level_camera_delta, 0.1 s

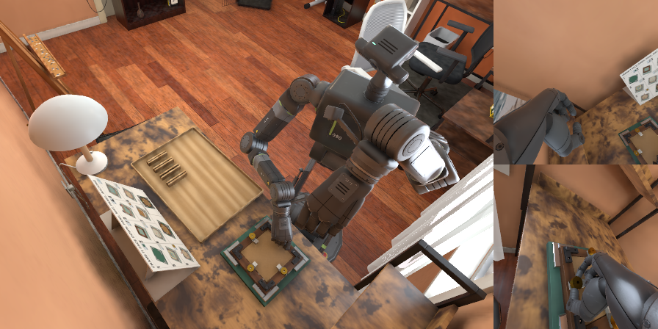R 231 1097 445, 1 100 -1, 12 -1 -99, 10, tips 17 30 106, 18 64 108, 7 45 62, -10 43 56, -22 42 51. L 175 524 259, 0 100 0, 75 0 66, 6, tips 17 -32 106, 18 -62 108, 6 -43 74, -10 -41 66, -22 -39 59. Base. Camera 1145, 7 81 59, 100 -8 0

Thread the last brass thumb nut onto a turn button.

R500501500500500501490t500503498i501492496m500499501r500500500l501499501 L500500500500500500499t500500501i500500500m500500500r500500500l500500500 B500500500
